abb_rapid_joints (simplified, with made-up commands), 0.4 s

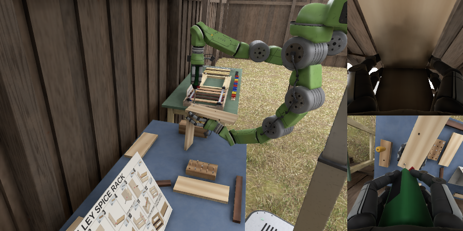R joints -35 59 28 24 123 146 26, 583 154 412, -1 1 -100, -66 75 2, 18, tips 18 -17 145, 18 17 145, -18 18 146, -18 -18 145. L joints -18 -17 32 44 14 72 -141, 567 174 236, 90 23 38, -25 97 0, 93, tips 18 54 147, 18 -55 147, -18 -55 147, -18 54 147. Torso joints 838. Base. Camera -143 1146 790, 60 -67 -43, -74 -67 3
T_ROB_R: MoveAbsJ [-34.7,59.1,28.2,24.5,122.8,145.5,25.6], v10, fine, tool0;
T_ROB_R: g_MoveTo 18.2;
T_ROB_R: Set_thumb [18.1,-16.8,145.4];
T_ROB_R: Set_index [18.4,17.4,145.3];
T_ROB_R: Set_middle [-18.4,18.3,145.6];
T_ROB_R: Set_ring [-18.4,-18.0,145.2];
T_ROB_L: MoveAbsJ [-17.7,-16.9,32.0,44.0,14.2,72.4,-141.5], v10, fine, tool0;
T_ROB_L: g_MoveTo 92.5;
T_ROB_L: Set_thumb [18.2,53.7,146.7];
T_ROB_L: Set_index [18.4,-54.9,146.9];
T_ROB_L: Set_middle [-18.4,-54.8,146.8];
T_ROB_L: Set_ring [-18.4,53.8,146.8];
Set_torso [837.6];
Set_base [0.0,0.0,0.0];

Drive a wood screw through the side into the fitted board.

T_ROB_R: MoveAbsJ [-34.7,58.7,27.0,25.5,123.6,144.5,26.4], v20, fine, tool0;
T_ROB_R: g_MoveTo 2.9;
T_ROB_R: Set_thumb [16.3,12.4,129.4];
T_ROB_R: Set_index [22.4,-24.6,116.3];
T_ROB_R: Set_middle [-14.4,-23.7,119.6];
T_ROB_R: Set_ring [-14.4,23.0,120.2];
T_ROB_L: MoveAbsJ [-17.5,-16.9,32.1,44.0,14.4,71.9,-141.2], v10, fine, tool0;
T_ROB_L: g_MoveTo 77.9;
T_ROB_L: Set_thumb [18.4,6.5,136.8];
T_ROB_L: Set_index [18.4,12.6,126.0];
T_ROB_L: Set_middle [-18.4,13.3,125.0];
T_ROB_L: Set_ring [-18.4,-13.4,124.9];
Set_base [0.1,0.1,0.0];
